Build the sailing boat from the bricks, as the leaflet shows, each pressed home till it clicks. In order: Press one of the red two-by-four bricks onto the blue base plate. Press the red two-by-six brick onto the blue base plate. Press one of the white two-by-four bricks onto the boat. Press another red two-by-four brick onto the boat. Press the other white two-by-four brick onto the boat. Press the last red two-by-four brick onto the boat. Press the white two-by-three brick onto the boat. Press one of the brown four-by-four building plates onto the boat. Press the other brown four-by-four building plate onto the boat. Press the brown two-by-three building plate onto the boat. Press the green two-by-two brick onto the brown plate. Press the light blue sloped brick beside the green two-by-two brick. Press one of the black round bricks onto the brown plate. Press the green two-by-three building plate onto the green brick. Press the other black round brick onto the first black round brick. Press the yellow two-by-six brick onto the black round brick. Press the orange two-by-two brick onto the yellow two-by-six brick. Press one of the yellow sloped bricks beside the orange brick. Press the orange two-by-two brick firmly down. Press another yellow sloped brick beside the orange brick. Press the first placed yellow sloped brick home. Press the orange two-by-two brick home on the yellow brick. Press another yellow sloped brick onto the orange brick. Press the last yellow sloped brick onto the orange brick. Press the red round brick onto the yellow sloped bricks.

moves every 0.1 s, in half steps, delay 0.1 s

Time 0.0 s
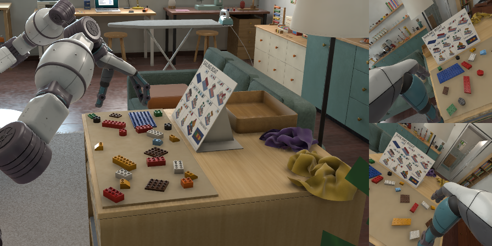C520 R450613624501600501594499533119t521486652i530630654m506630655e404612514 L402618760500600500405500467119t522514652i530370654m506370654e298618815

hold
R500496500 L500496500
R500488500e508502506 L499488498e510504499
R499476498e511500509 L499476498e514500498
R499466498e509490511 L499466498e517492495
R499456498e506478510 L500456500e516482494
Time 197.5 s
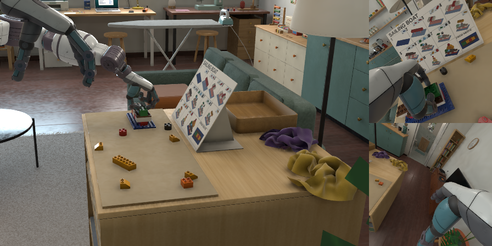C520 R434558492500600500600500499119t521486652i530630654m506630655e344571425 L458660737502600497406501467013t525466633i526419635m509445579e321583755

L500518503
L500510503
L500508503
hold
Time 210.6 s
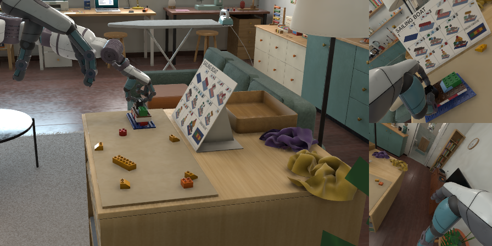C520 R435558493500600500600500499119t521486652i530630654m506630655e344571425 L452657754498600500404498474014t525466632i526418636m509444579e315580756

L499478498t500504500i499497500
L499464493t500505500i499493499m500501504
L499462474500498500500t500504501i499495499m500500507
L498468452500494500500m500500507
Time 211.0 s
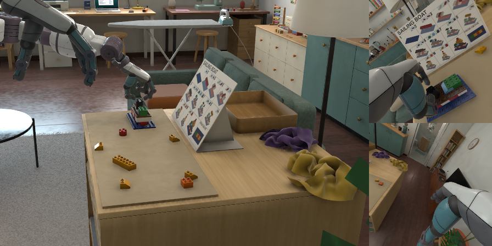C520 R435558493500600500600500499119t521486652i530630654m506630655e344571425 L452652753498600500404498474021t525471632i525413635m509445581e314579756

L497482420500490500500m500500508
L496492395500486500500t499500500m500500506
L495500376500486500500m500501505e523500496
L496500371500484500500
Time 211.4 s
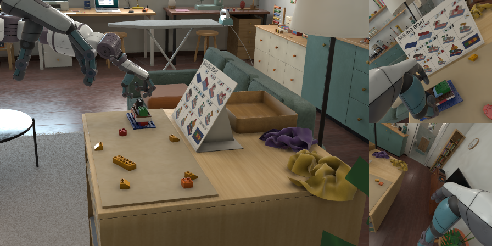C520 R435558493500600500600500499119t521486652i530630654m506630655e344571425 L451648737498600499406498466023t524472633i525412635m509445590e316579756

L496500368500484500500m500500502
L495502366500484500500
L495502366500484500500
L496502368501484502500
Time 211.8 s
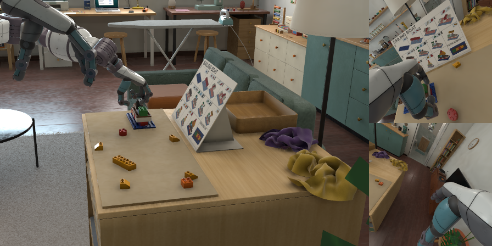C520 R435558493500600500600500499119t521486652i530630654m506630655e344571425 L450648711500600499410499456023t524472633i525412635m509445593e325582753

L495502366501484502500e578524471
L496502365500484500500e586520465
L495500366500484500500e592524456
L495504366501484502500e600528450
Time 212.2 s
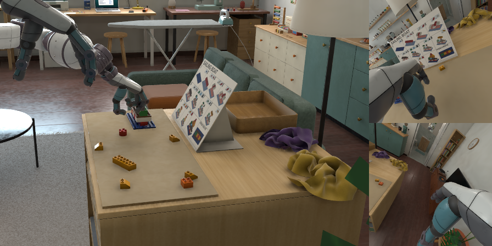C520 R435558493500600500600500499119t521486652i530630654m506630655e344571425 L449648684500600499416500446023t524472633i525412635m509445593e341587747

L495508366501484502500e603530442
L496514368501484502500e605532432
L494530369500484503500e601540424
L494550375501486502500e595548417
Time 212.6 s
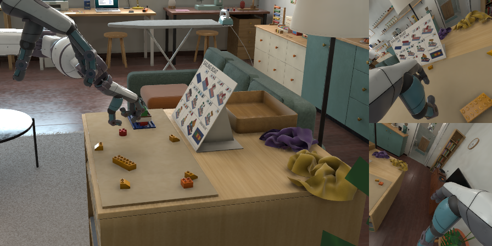C520 R435558493500600500600500499119t521486652i530630654m506630655e344571425 L448650658501600500423500436023t524472633i525412635m509445593e361593734

L494562393501488502500e579550423
L497558415500490500500e560542434
L498544449
L498524473500498500500
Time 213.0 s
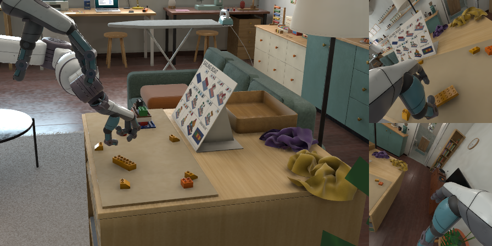C520 R435558492500600500600500499119t521486652i530630654m506630655e344571425 L446661638500600500429500430023t524472633i525412635m509445593e374602721

L499508493
hold
L500500500
hold
